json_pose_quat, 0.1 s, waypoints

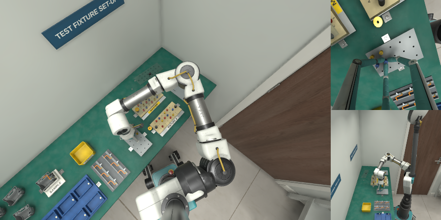R 388 84 32, 0 0 -100, -83 56 0, 8, tips 0 -10 199, 9 6 198, -9 5 198. Base. Camera 153 -27 938, 33 -15 -93, -42 -91 0
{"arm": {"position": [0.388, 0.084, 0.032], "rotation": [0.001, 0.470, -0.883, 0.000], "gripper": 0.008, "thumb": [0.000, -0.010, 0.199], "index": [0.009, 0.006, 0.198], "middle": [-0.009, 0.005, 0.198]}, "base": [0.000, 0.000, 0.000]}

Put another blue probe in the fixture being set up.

{"arm": {"position": [0.384, 0.074, 0.072], "gripper": 0.000, "thumb": [0.000, -0.003, 0.196], "index": [-0.001, 0.000, 0.196], "middle": [-0.001, 0.000, 0.195]}, "base": [0.000, -0.001, 0.000]}
